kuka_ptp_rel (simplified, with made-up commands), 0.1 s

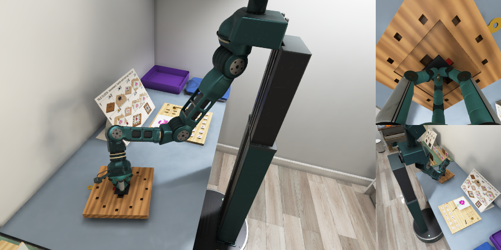R joints -34 26 79 40 -99 102, 416 306 66, 1 -1 -100, 50 -87 1, 1, tips 0 -9 151, 8 5 152, -8 4 152. Torso joints 703. Base. Camera 88 841 857, 12 -79 -60, -97 -21 9

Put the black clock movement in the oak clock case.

GRIP(15.6)
